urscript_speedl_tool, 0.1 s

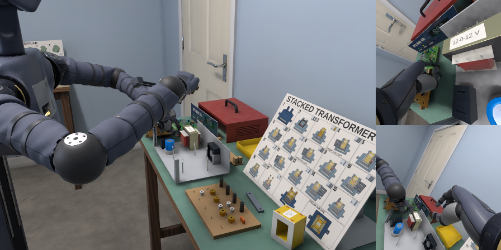R -27 305 1025, 3 75 66, 28 -64 72, 7, tips 15 31 124, 16 62 125, 6 44 75, -9 40 66, -21 39 60. L -92 563 1288, -9 99 11, -61 3 -79, 0, tips 33 -78 94, 29 -110 121, 5 -41 64, -10 -37 59, -22 -37 55. Base. Camera 1397, -1 37 93, 100 2 0

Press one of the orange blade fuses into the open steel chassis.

speedl(in_tool([0.000, 0.000, 0.000, 0.00, 0.00, 0.00]), a=5) # right
rq_move(237) # right
set_thumb([0.000, 0.000, 0.000]) # right
set_index([0.000, 0.000, 0.000]) # right
set_middle([0.000, 0.000, 0.000]) # right
set_ring([0.000, 0.000, 0.000]) # right
set_little([0.000, 0.000, 0.000]) # right
speedl(in_tool([-0.001, 0.010, 0.004, 0.00, 0.00, 0.00]), a=5) # left
rq_move(255) # left
set_thumb([0.000, 0.000, 0.000]) # left
set_index([0.000, 0.000, 0.000]) # left
set_middle([0.000, 0.000, 0.000]) # left
set_ring([0.000, 0.000, 0.000]) # left
set_little([0.000, 0.000, 0.000]) # left
set_base([0.000, 0.000, 0.00])
